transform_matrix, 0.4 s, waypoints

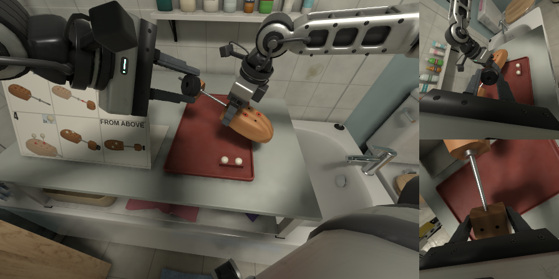R 434 -259 132, 24 18 -95, 60 -80 0, 73. L 362 -116 284, 12 -86 -50, -42 41 -81, 33. Base. Head -26 46. Camera 113 -35 426, 62 -30 -72, -43 -90 0
right matrix: 0.758 0.605 0.244 0.434 0.576 -0.796 0.184 -0.259 0.306 0.001 -0.952 0.132; gripper: 0.073
left matrix: -0.900 -0.419 0.123 0.362 -0.308 0.410 -0.859 -0.116 0.310 -0.810 -0.498 0.284; gripper: 0.033
base: 0.000 0.000 0.000
head: -0.447 0.806

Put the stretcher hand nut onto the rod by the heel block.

right matrix: 0.542 0.813 0.213 0.418 0.758 -0.583 0.294 -0.281 0.363 0.002 -0.932 0.143; gripper: 0.063
left matrix: -0.416 -0.902 0.116 0.362 -0.497 0.119 -0.859 -0.116 0.761 -0.415 -0.498 0.284; gripper: 0.023
head: -0.446 0.806
